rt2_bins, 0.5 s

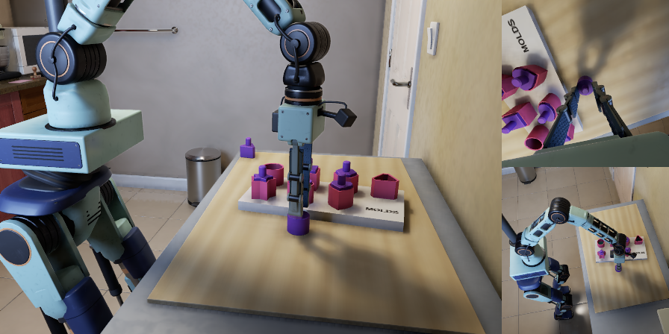R 532 -118 932, -1 0 -100, -18 -98 0, 32. Base. Camera 592 -857 1251, -19 93 -33, 98 20 -1

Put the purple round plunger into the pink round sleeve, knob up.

0 128 128 125 128 128 128 255 128 128 128
